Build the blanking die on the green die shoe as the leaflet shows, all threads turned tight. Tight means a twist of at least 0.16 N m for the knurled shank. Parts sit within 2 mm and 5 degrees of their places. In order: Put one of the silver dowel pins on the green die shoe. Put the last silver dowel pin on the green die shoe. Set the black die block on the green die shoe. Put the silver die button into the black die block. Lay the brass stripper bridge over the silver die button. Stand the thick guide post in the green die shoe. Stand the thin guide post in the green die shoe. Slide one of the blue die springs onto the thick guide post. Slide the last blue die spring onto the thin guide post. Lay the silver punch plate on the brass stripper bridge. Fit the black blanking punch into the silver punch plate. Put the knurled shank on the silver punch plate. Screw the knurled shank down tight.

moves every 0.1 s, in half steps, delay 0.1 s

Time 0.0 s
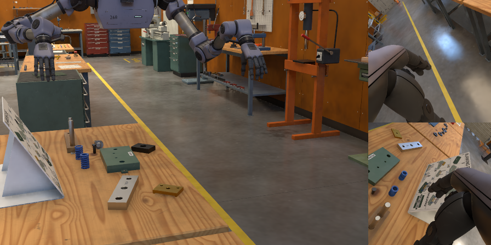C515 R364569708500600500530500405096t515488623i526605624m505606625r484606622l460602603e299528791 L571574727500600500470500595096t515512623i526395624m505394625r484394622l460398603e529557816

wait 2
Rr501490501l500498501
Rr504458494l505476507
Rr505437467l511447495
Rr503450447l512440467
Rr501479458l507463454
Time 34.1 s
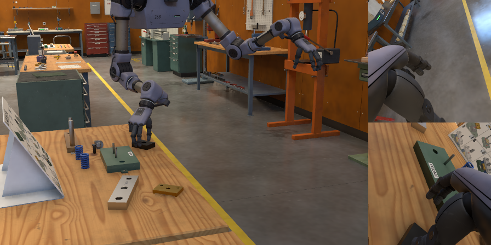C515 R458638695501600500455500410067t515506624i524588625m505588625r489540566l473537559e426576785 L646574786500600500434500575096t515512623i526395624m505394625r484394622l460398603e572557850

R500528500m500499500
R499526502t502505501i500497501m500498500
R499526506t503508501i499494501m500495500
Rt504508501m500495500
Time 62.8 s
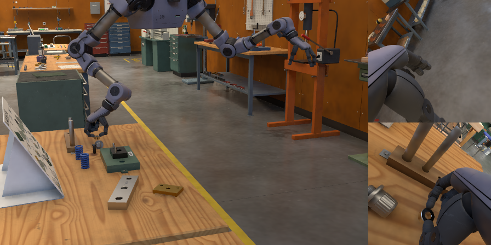C515 R404640723500600500401500487010t515528609i522561610m505544568r488541560l473538554e380548776 L651574824500600500419500559096t515512623i526395624m505394625r484394622l460398603e564557870

R508450479500486500500t503513495i499488494m500501498
R518440457500480500500t503514494i499487493r500501499l500500499
R533444433500476500500
R545456413500474500500t503516494i499486492m500500499r500501499
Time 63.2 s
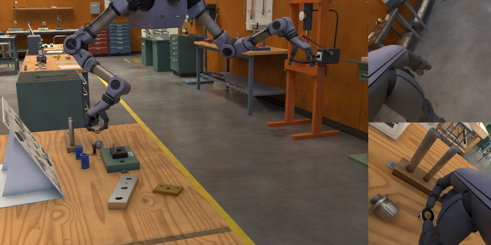C515 R407629717500600499403500476010t515528609i522561610m505545566r488542558l473539553e375542766 L651574824500600500419500559096t515512623i526395624m505394625r484394622l460398603e564557870

R551472403500474500500
R552482398500472500500t503517493i499485491m500500499r500500499l500501499
R553486396500472500500
R551486400500472500500t503518491i499483490m500500498r500500499l500501499
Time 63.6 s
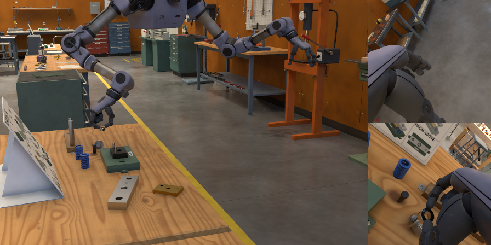C515 R417624697500600500410500457010t515528609i522561610m505544565r488542557l472540552e380544752 L651574824500600500419500559096t515512623i526395624m505394625r484394622l460398603e564557870

R551486400498472499500
R552488398498472499500
R551492400498474499500
R549498406498474499500
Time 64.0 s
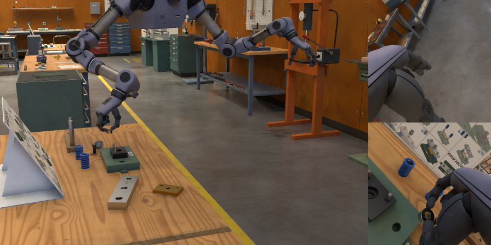C515 R428621676501600500420501441010t514528609i522561610m505544563r488543557l472540552e389549742 L651574823500600500419500559096t515512623i526395624m505394625r484394622l460398603e564557870

R542514418498476499500
R533532438498480499500
R522542464498484499500
R509544485
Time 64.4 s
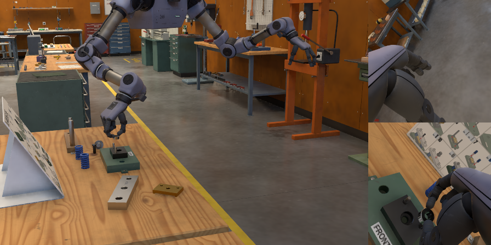C515 R436625661501600501430501429010t514528609i522561610m505544563r488543557l472540552e401556739 L651574823500600500419500559096t515512623i526395624m505394625r484394622l460398603e564557870

R502534497497496501500
hold
hold
hold
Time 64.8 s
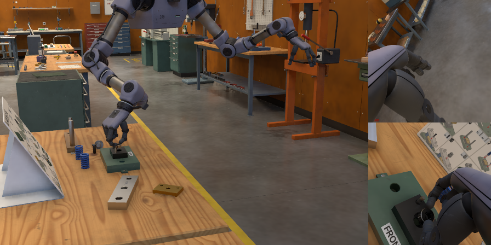C515 R437630659501600500432500426010t514528609i522561610m505544563r488543557l472540552e404559741 L651574824500600500419500559096t515512623i526395624m505394625r484394622l460398603e564557870

hold
hold
R499506502501500498500
R500512500502500497500
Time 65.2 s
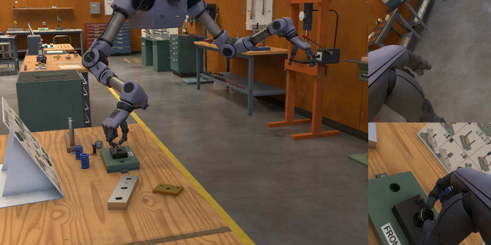C515 R437631659501600500432501426010t514528609i522561610m505544563r488543557l472540552e404559741 L651574824500600500419500559096t515512623i526395624m505394625r484394622l460398603e564557870

R502514501
R502512501t505518491m500501500r500501499l500500499
R500510500
R498508499
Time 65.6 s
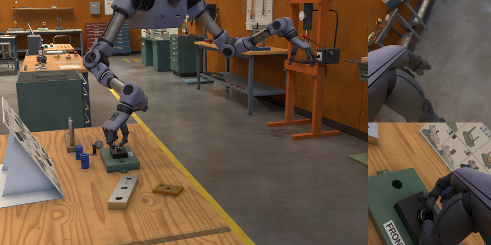C515 R437633660502600500432502427010t515528609i522561610m505545563r488543556l472540551e405560741 L651574824500600500419500559096t515512623i526395624m505394625r484394622l460398603e564557870

R500506500
R500506500
hold
hold
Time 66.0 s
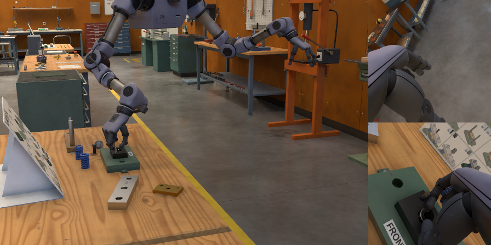C515 R437634660502600500432502427010t516528609i522561610m505545563r488543556l472540551e406561742 L651574824500600500419500559096t515512623i526395624m505394625r484394622l460398603e564557870

hold
Rt502510496i499491495
Rt500501500i500499500
Rt500499500i500501500
hold
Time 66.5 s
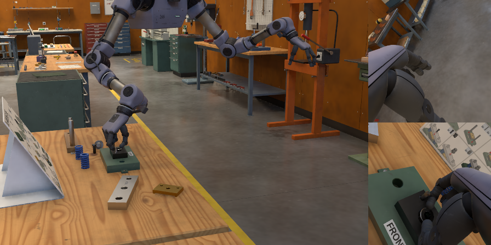C515 R437634660502600500432502427011t516528610i522561610m505545563r488543556l472540551e406561742 L651574824500600500419500559096t515512623i526395624m505394625r484394622l460398603e564557870

Rt500498500i500502500
Rt500496500i501505500m500499505r500498504l500498503
Rt500493501i501508500m500500506r500499505l501498505
Rt500494499i501508499m500500506r500499505l501498507
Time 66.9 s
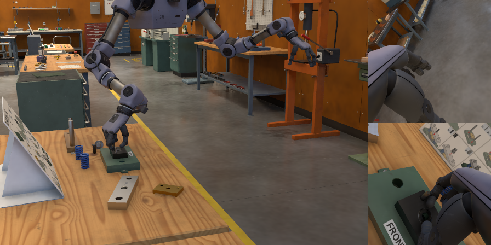C515 R437634660502600500432502427017t516523610i523566610m505545567r488542559l473538553e406561742 L651574824500600500419500559096t515512623i526395624m505394625r484394622l460398603e564557870

Rt500498499m500500505r500499505
Rm500499505r500499504l500500503
Rm500499504r500498504l500500502
hold
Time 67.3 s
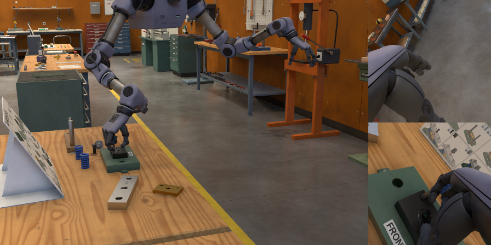C515 R437634660502600500432502427021t516521609i523572609m505544573r489541565l473538559e406561742 L651574824500600500419500559096t515512623i526395624m505394625r484394622l460398603e564557870

R500490500
R502476501
R500464500
R500458500
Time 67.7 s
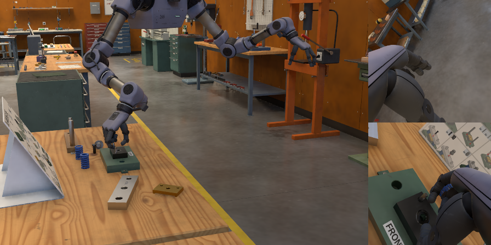C515 R437630660502600500432502427021t516521609i523572609m505544574r489540566l473538559e403559741 L651574824500600500419500559096t515512623i526395624m505394625r484394622l460398603e564557870

R500466500
R500482500
hold
hold
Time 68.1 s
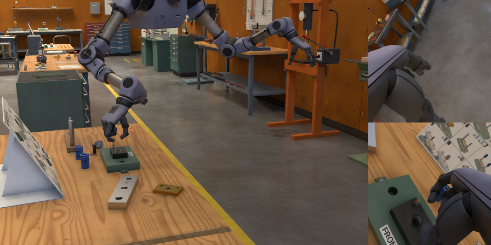C515 R437626660502600500432502427021t516521609i523572609m505544574r489540566l473538559e400556739 L651574824500600500419500559096t515512623i526395624m505394625r484394622l460398603e564557870

hold
Rt500499501i500501502m500500501
Rt499495507i500508510m500501511
Rt499483515i501521516m500510532
Rt500473513i502527512m500539546
Rt500475506i502521504m500559537
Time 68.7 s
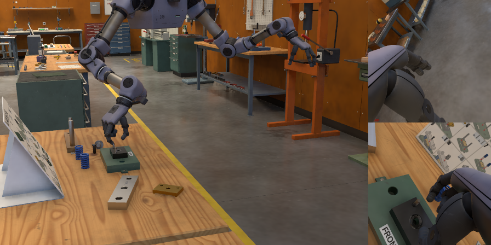C515 R437626660502600500432502427043t515510621i524588624m505548598r489540566l473538559e400556739 L651574824500600500419500559096t515512623i526395624m505394625r484394622l460398603e564557870

Rt501485500m500544517
Ri500505499m500524502
Rt500496499m500510499
hold
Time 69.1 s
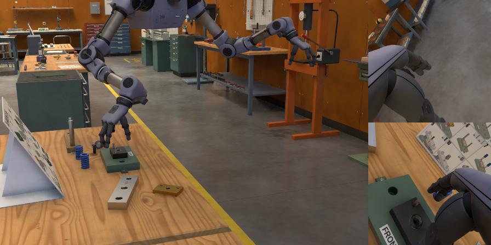C515 R437626660502600500432502427096t515490623i526605625m505601625r489540566l473538559e400556739 L651574824500600500419500559096t515512623i526395624m505394625r484394622l460398603e564557870

hold
hold
B503496503
B509487508
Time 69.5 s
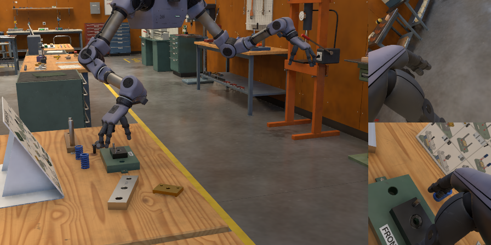C515 R437626660502600500432502426096t515487623i526605625m505606625r489540566l473538559e401556738 L651574824500600500419500559096t515512623i526395624m505394625r484394622l460398603e564557870

B517476515
B525465522
B531457528
B536450532
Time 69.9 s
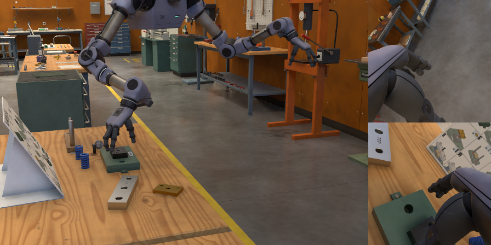C515 R447626642502600501437502423096t515487623i526605625m505606625r489540566l473538559e406556719 L650574819500600500416500554096t515512623i526395624m505394625r484394622l460398603e561557860

B538447533
B538447534
B536450532
B531457528
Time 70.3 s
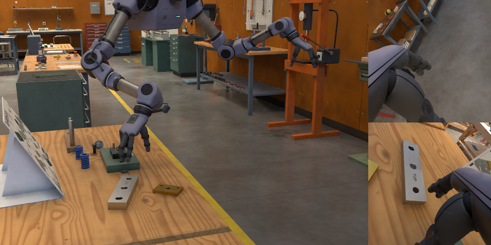C515 R465625614502600500444502417096t515487623i526605625m505606625r489540566l473538559e416556687 L651574809500600500411500546096t515512623i526395624m505394625r484394622l460398603e558557842

B526464523
B518475517
B510486509
hold
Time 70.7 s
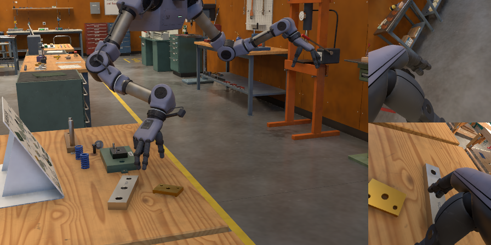C515 R476625599502600501449502414096t515487623i526605625m505606625r489540566l473538559e424556670 L651574804500600500409500541096t515512623i526395624m505394625r484394622l460398603e557557832

hold
hold
hold
hold
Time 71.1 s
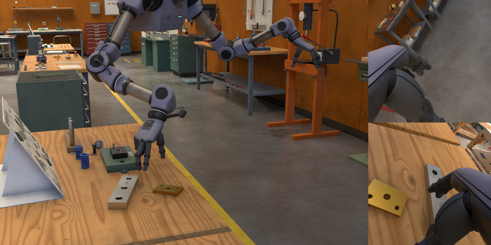C515 R475626600502600501449502414096t515487623i526605625m505606625r489540566l473538559e423556670 L651574804500600500409500541096t515512623i526395624m505394625r484394622l460398603e557557832

hold
hold
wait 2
R514502485500496500500t500509502i500497501m500497500
R528504468499492502500t500512502i499494501m500493500
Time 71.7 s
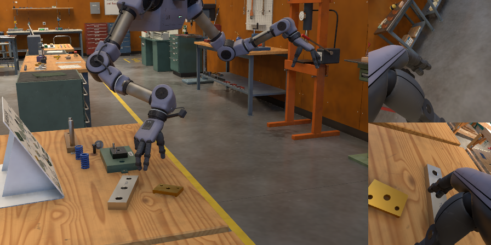C515 R476626599502600501450502414096t515489623i526604625m505605625r489540566l473538559e425556670 L651574804500600500409500541096t515512623i526395624m505394625r484394622l460398603e557557832

R544506450499488502500t500514501i499491500m500490500
R551510442499484502500t500506500i499491499m500490500
R548520443499484502500t500504500m500494501
R538528455499486502500t500503500i500499499m500495500
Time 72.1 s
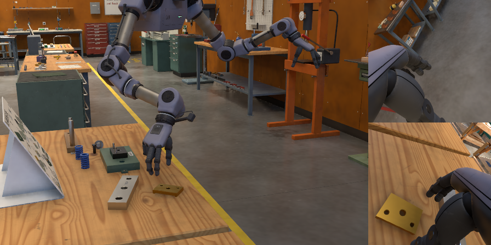C515 R486628588501600501458501409076t515502624i525592625m505594625r489540566l473538559e439561668 L651574804500600500409500541096t515512623i526395624m505394625r484394622l460398603e557557832

R522534476499490502500i500497500m500496500
R508532491497494501500t500506500m500499500
R500522500t499500500m500498500
Rt500499500
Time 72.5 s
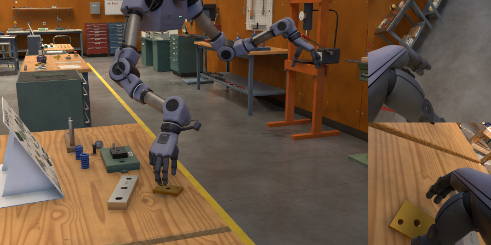C515 R488634585500600500463500407069t515506624i524589625m505591625r489540566l473538559e446563668 L651574804500600500409500541096t515512623i526395624m505394625r484394622l460398603e557557832

Rt500498500
R500500500
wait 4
R499502502
hold
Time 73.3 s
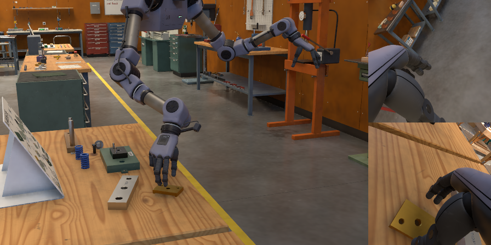C515 R489634585500600500463500407070t515505624i524589625m505589625r489540566l473538559e446563668 L651574804500600500409500541096t515512623i526395624m505394625r484394622l460398603e557557832

hold
hold
R500512500t500501500i500499500m500499500
R500526500500498500500t500502500i500497500m500498500
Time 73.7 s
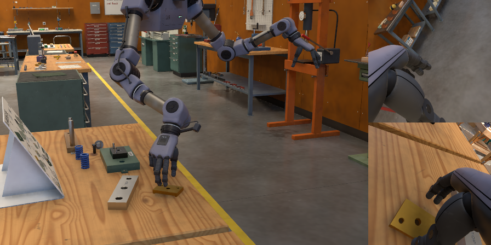C515 R488635585500600500463500407069t515505624i524589625m505589625r489540566l473538559e447563669 L651574804500600500409500541096t515512623i526395624m505394625r484394622l460398603e557557832

R500534500t500503500
R500532500t500509500i500495500m500496500r500501498l500500498
R501524498t500501500i500500501m500499500r500501500l500500501
R502518501i500501500r500500501l500500501
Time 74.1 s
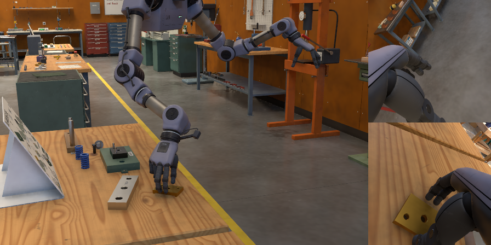C515 R489642585500600500464500407060t515511624i524585625m505586625r489540565l473538559e451564670 L651574804500600500409500541096t515512623i526395624m505394625r484394622l460398603e557557832

Rt500496500l500500501
R500502500
hold
Rt500504500i500496500m500496500
Rt500505500i499494500m500495500
